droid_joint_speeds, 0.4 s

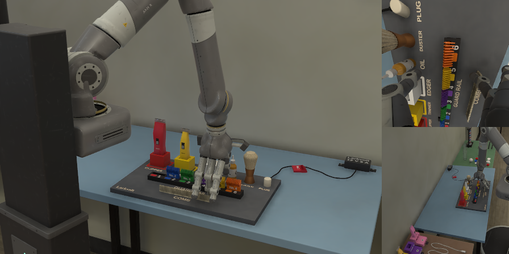R joints 20 43 -10 128 71 13 63, 437 -185 56, 13 2 -99, -96 -23 -13, 115, tips 0 -69 176, 30 124 157, 0 69 178, -30 122 159. Torso joints 868. Base. Camera -718 -968 732, 74 58 -33, 61 -79 0

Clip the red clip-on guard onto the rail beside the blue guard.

[-0.06, -0.04, -0.07, 0.01, -0.08, 0.05, 0.07, 0.24, 0.000, 0.000, 0.000, 0.000, 0.000, 0.000, 0.000, 0.000, 0.000, 0.000, 0.000, 0.000, 0.000, 0.000, 0.000, 0.000]
